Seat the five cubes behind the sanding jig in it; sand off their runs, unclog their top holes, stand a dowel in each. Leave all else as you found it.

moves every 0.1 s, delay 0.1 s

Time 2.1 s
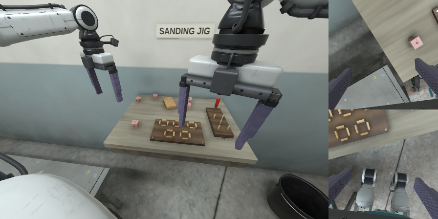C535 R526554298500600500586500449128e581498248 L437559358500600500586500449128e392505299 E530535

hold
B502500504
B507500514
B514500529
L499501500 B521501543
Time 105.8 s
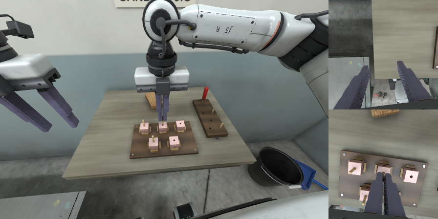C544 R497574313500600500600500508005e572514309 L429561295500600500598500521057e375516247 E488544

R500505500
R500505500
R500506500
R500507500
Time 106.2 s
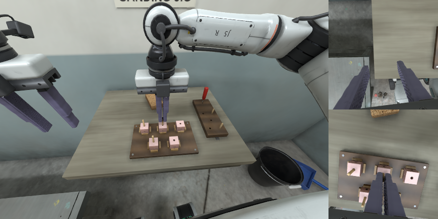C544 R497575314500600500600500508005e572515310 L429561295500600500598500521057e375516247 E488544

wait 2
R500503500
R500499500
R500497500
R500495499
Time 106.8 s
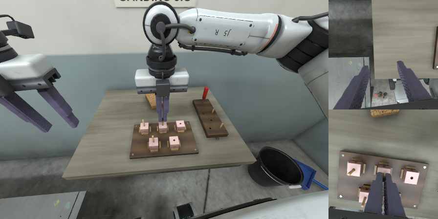C544 R497574313500600500600500508005e572515309 L429561295500600500598500521057e375516247 E488544

R500496499
R500498500
hold
hold
R500502500
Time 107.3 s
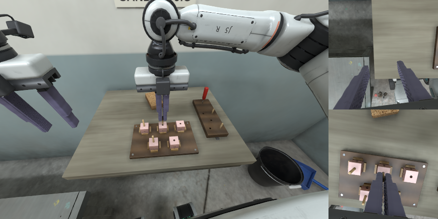C544 R497573313500600500600500508005e572514309 L429561295500600500598500521057e375516247 E488544

R500504500
R501505500
R501505500
R500505500
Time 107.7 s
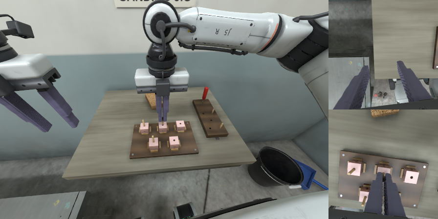C544 R497574313500600500600500508005e572515309 L429561295500600500598500521057e375516247 E488544

R500506500
hold
hold
hold
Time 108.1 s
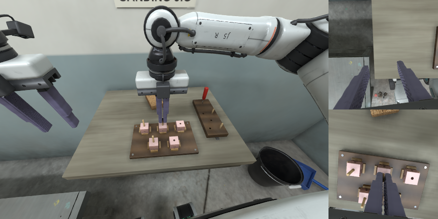C544 R497576313500600500600500508005e572516310 L429561295500600500598500521057e375516247 E488544

R500505500
R500508500
R500509500
R500509500
R500509500
R500509500500500500513
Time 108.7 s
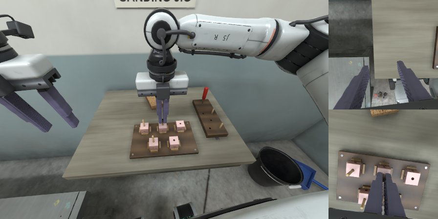C544 R497577313500600500600500508005e572516310 L429561295500600500598500521057e375516247 E488544

R500505500
R500502500
R500499500
R500497500
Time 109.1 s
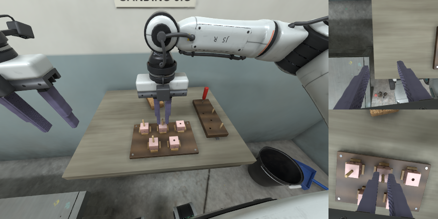C544 R497578313500600500600500508018e572517310 L429561295500600500598500521057e375516247 E488544

hold
hold
hold
hold
R501487500
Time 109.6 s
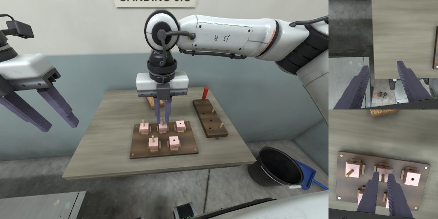C544 R497577313500600500600500508018e572516310 L429561295500600500598500521057e375516247 E488544

R505476502
R520478508
R535489513e531497491
R544499516
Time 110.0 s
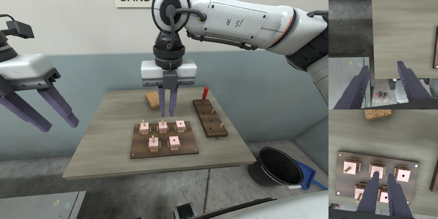C544 R503569316500600500600500508018e575514308 L429561295500600500598500521057e375516247 E488544

R546506517500500499503
R546510518
R546510518
R546509517
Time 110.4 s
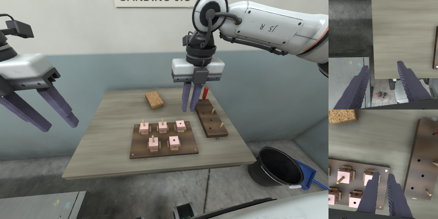C544 R523571323500600500600500508018e592517303 L429561295500600500598500521057e375516247 E488544

R546509517
R545509517e529507481
R543509517
R535507514
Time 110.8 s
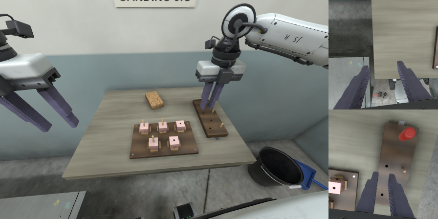C544 R543576331500600500600500508021e606522296 L429561295500600500598500521057e375516247 E488544

R526505509
R513503504
R504501502
hold
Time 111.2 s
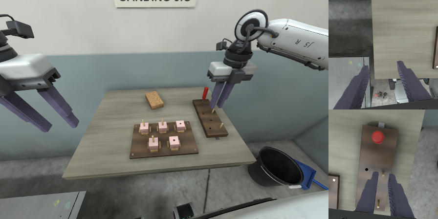C544 R552578334500600500600500508021e612525291 L429561295500600500598500521057e375516247 E488544

hold
R500506500
R499512500
R500514500
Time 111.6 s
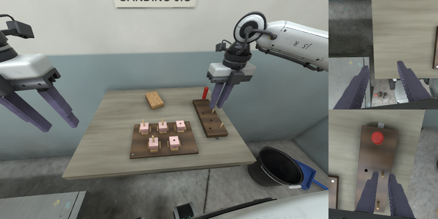C544 R552579334500600500600500508021e612525291 L429561295500600500598500521057e375516247 E488544

R500511500
R500508500
R500505500500500501479
R500503500
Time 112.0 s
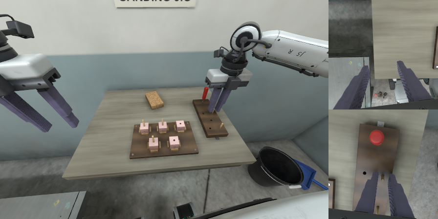C544 R552584334500600500600500508021e613527291 L429561295500600500598500521057e375516247 E488544

R499501500500500500500
hold
hold
hold
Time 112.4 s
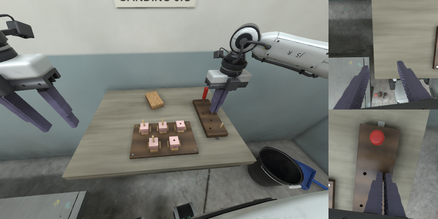C544 R552584334500600500600500508005e613528291 L429561295500600500598500521057e375516247 E488544

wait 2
R499487499
R495476496
R483476486
R470484475
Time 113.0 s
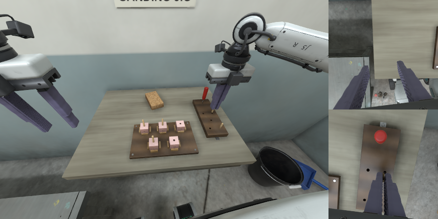C544 R550578333500600500600500508005e612526292 L429561295500600500598500521057e375516247 E488544

R464490470e485488510
R462495468e482489512
R462496468e479489513
R461496468e476488514
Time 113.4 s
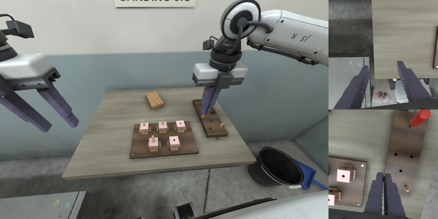C544 R534574320501600501600499508005e605521296 L429561295500600500598500521057e375516247 E488544

R461495468
R462495468
R462496468
R463497470
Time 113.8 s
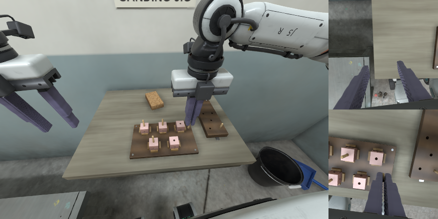C544 R518572306501600501600499508005e593516302 L429561295500600500598500521057e375516247 E488544

R472502477e474490507
R483506486
R492505493
hold
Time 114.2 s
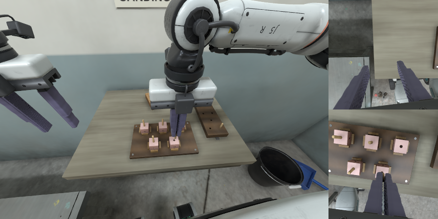C544 R507573297500600500600500508005e581512306 L429561295500600500598500521057e375516247 E488544

hold
R501500501
hold
hold
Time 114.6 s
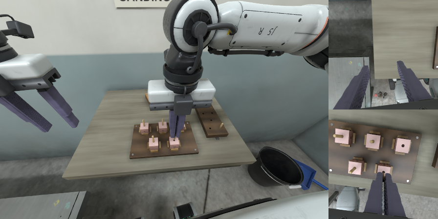C544 R507573297500600500600500508005e581512306 L429561295500600500598500521057e375516247 E488544

R501503501
R501506501
R500506501
R500505501
R500505500
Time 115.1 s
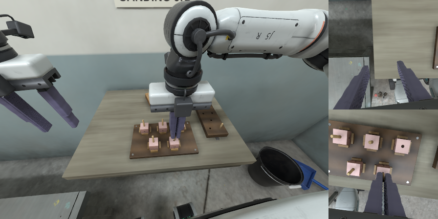C544 R507575297500600500600500508005e581513306 L429561295500600500598500521057e375516247 E488544

R500506500
hold
hold
R501500500
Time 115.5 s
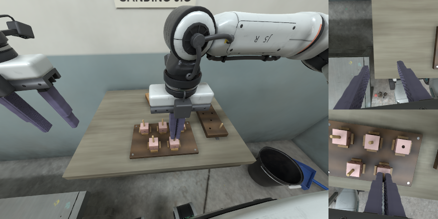C544 R507576297500600500600500508005e581514307 L429561295500600500598500521057e375516247 E488544

R501496500
R500493500
R500493500
R500496500
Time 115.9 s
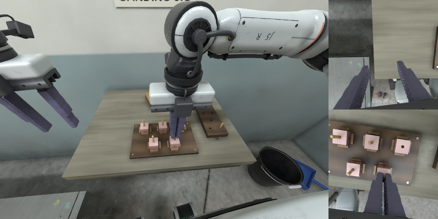C544 R507574297500600500600500508005e581513306 L429561295500600500598500521057e375516247 E488544

hold
hold
hold
R499502501
R499504502
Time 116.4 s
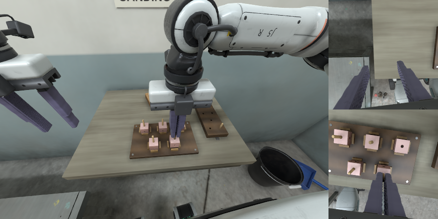C544 R507573297500600500600500508005e581512306 L429561295500600500598500521057e375516247 E488544

R499505502
R500505501
R500506500
R500505500
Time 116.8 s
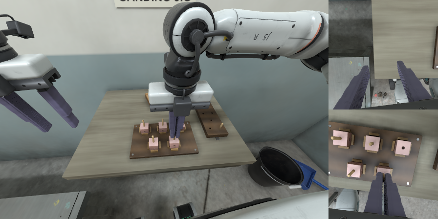C544 R507575298500600500600500508005e581513307 L429561295500600500598500521057e375516247 E488544

R500504500
hold
hold
R500506501
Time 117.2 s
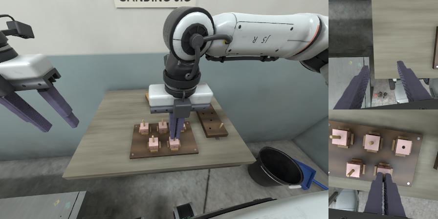C544 R507576297500600500600500508005e581514307 L429561295500600500598500521057e375516247 E488544

R500508501
R500510501
R500511501
hold
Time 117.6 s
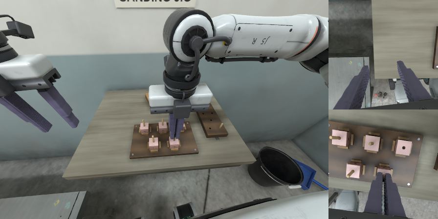C544 R507577298500600500600500508005e581514307 L429561295500600500598500521057e375516247 E488544

R501508499499500500513
R501504499
R501501499
R500500499
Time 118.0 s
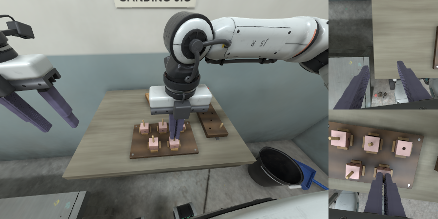C544 R507577298500600500600500508005e581515307 L429561295500600500598500521057e375516247 E488544

hold
hold
hold
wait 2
R502487501
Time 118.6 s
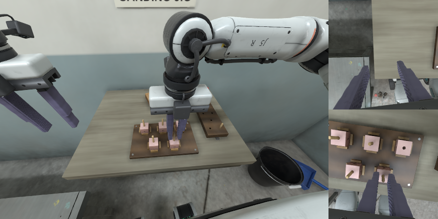C544 R507577298500600500600500508018e581515307 L429561295500600500598500521057e375516247 E488544

R506475502
R521479507e521493490
R537491513500500500503e538502485
R546502516
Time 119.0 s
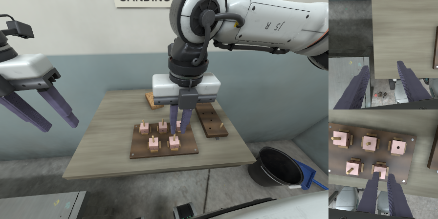C544 R511570299500600500600500508018e586512305 L429561295500600500598500521057e376516247 E488544

R547508517
R547511517
R548511517
R548511517
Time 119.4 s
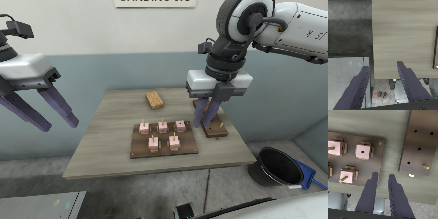C544 R531572306499600500600501508021e605519296 L429561295500600500598500521057e375516247 E488544

R545510516e530513473
R537509513e521508478
R526506509
R513503505
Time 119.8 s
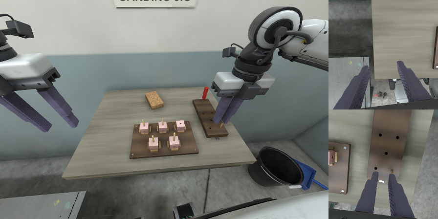C544 R550577313499600500600501508021e618526285 L429561295500600500598500521057e375516247 E488544

R504501502
hold
hold
R500506500
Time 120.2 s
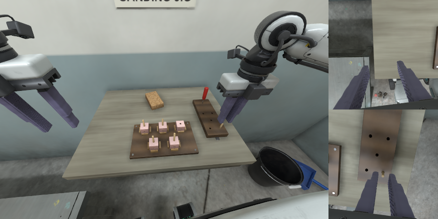C544 R554578314500600500600500508021e620527283 L429561295500600500598500521057e375516247 E488544

R500512500500500500497
R500514499
R500512499
R499508500
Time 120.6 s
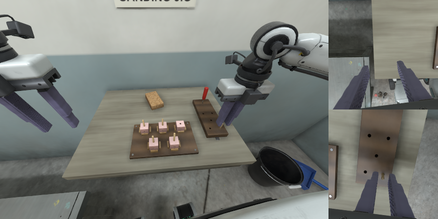C544 R554582314500600500600500508021e620528283 L429561295500600500598500521057e375516247 E488544

R499505500501500500482
R500503500
hold
hold
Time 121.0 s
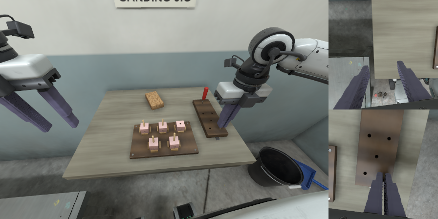C544 R553584314500600501600500508005e621529282 L429561295500600500598500521057e375516247 E488544

R498489500
R493477500
R476476500
R459483500
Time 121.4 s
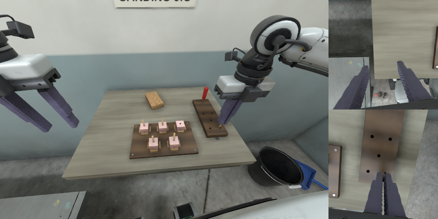C544 R551578314500600501600500508005e619527284 L429561295500600500598500521057e375516247 E488544

R451491501e463483532
R449495501e461483529
R449496501
R451496500
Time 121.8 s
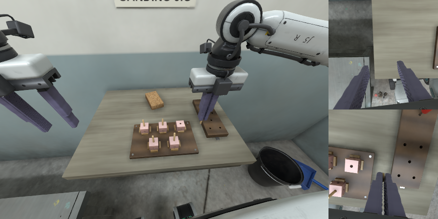C544 R530574314501600500600499508005e604520297 L429561295500600500598500521057e375516247 E488544

R460497500
R471498500
R485499500
hold
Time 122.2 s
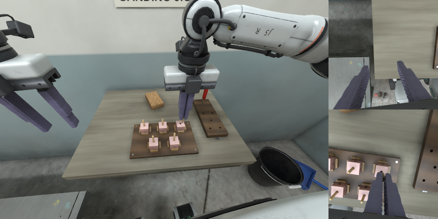C544 R514573314500600500600500508005e589517305 L429561295500600500598500521057e375516247 E488544

hold
hold
R500503501
R500505501
